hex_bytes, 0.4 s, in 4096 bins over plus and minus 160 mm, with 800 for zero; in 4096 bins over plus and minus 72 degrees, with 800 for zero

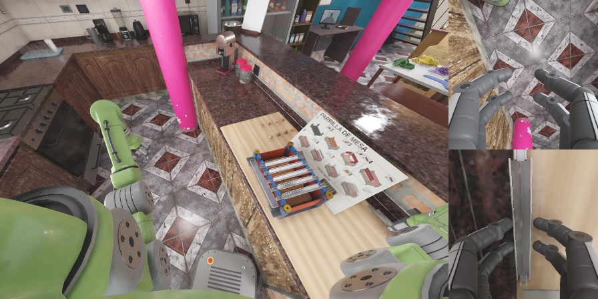R 747 721 135, 0 100 0, -92 0 -39, 26, tips 19 -21 147, 18 21 147, -18 21 147, -18 -21 147. L -388 560 403, 0 100 0, -99 0 -12, 29, tips 19 22 147, 18 -22 147, -18 -22 147, -18 23 146. Base. Camera 1675, 0 78 63, 100 0 0

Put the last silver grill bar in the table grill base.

800800800800800800F3C80084E7FE8007AF7FF8007BF7FA8008507FF800805801800800800C69800800800800800800800800800800800800800800800
